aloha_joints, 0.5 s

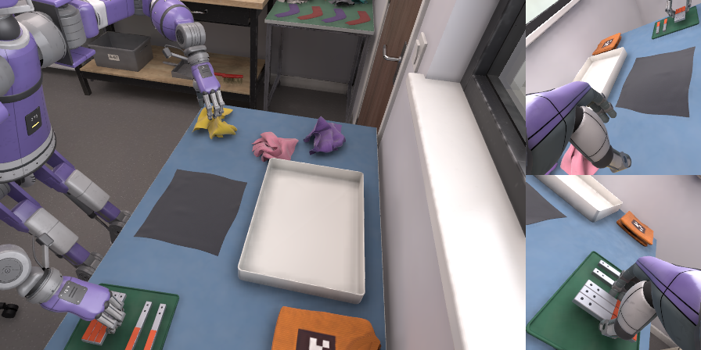R joints -48 92 36 120 29 -30 62, 411 -354 44, 2 0 -100, 99 11 2, 37, tips 15 21 124, 21 73 125, 4 73 124, -12 72 122. L joints 111 87 -94 124 91 -46 -10, 420 268 172, 0 0 -100, -71 70 0, 60, tips 15 -9 125, 21 -84 125, 4 -84 125, -12 -85 122. Torso joints 431. Base. Camera 791 -576 762, -15 71 -69, 97 24 3
[1.929, 1.512, -1.640, 2.157, 1.584, -0.794, -0.179, 0.63, 0.015, -0.009, 0.125, 0.021, -0.084, 0.125, 0.004, -0.084, 0.125, -0.012, -0.085, 0.122, -0.842, 1.614, 0.635, 2.088, 0.504, -0.523, 1.087, 0.39, 0.015, 0.021, 0.124, 0.021, 0.073, 0.125, 0.004, 0.073, 0.124, -0.012, 0.072, 0.122, 0.431, 0.000, 0.000, 0.000]

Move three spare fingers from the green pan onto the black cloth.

[1.928, 1.512, -1.640, 2.156, 1.585, -0.794, -0.181, 0.63, 0.015, -0.009, 0.125, 0.021, -0.084, 0.125, 0.004, -0.084, 0.125, -0.012, -0.085, 0.122, -0.830, 1.704, 0.632, 2.179, 0.427, -0.643, 1.265, 0.23, 0.016, 0.038, 0.120, 0.021, 0.064, 0.124, 0.004, 0.069, 0.123, -0.012, 0.069, 0.121, 0.431, 0.000, 0.000, 0.000]
